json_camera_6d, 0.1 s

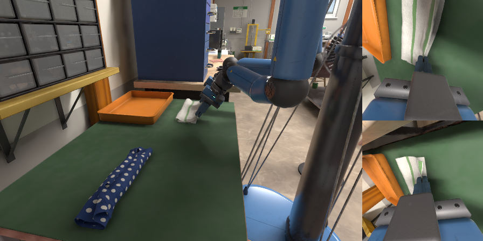R 112 -103 1062, -54 71 44, 82 57 8, 2. L 78 -32 905, -55 71 44, 81 58 8, 2. Base. Camera 1129, -1 -91 -41
{"right": {"position": [0.112, -0.103, 1.062], "rotation": [0.195, -0.402, 0.894, 0.815, 0.573, 0.080], "gripper": 0.002}, "left": {"position": [0.078, -0.032, 0.905], "rotation": [0.192, -0.399, 0.897, 0.814, 0.575, 0.081], "gripper": 0.002}, "base": [0.000, 0.000, 0.000]}

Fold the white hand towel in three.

{"right": {"position": [0.114, -0.105, 1.060], "rotation": [0.195, -0.403, 0.894, 0.815, 0.574, 0.081], "gripper": 0.018}, "left": {"position": [0.080, -0.034, 0.903], "rotation": [0.193, -0.398, 0.897, 0.814, 0.575, 0.081], "gripper": 0.018}, "base": [0.000, 0.000, 0.000]}
